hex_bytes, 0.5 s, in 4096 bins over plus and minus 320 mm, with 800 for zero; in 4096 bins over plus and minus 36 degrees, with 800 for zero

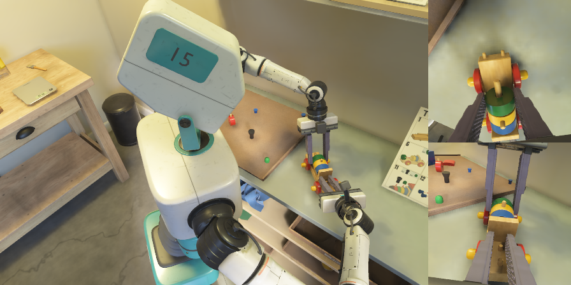R 285 932 700, -7 42 90, 100 0 7, 20. L 276 922 794, 4 94 -34, 99 0 13, 46. Base. Camera 987, -8 70 71, 99 12 0

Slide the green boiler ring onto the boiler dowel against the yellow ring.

800800800800800800D7C7EE7FE8077FE8098038F0800800800
